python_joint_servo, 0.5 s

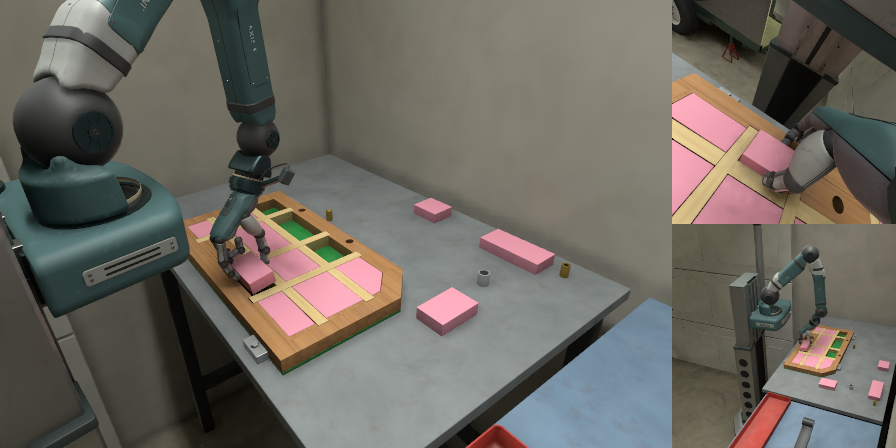R joints -12 38 137 35 -156, 275 18 59, 14 -22 -97, -98 12 -17, 29, tips 15 15 124, 15 74 125, 7 44 67. Torso joints 745. Base. Camera -65 -625 524, 58 66 -48, 74 -67 -5
arm.servo_j([-0.214, 0.657, 2.391, 0.608, -2.717])
arm.gripper.move(0.029)
arm.move_thumb(0.015, 0.015, 0.124)
arm.move_index(0.015, 0.074, 0.125)
arm.move_middle(0.007, 0.044, 0.067)
torso.move(0.745)
base.move(0.000, 0.000, 0.000)

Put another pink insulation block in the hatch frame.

arm.servo_j([-0.184, 0.669, 2.393, 0.592, -2.759])
arm.gripper.move(0.014)
arm.move_thumb(0.015, 0.021, 0.124)
arm.move_index(0.016, 0.069, 0.124)
arm.move_middle(0.007, 0.045, 0.066)
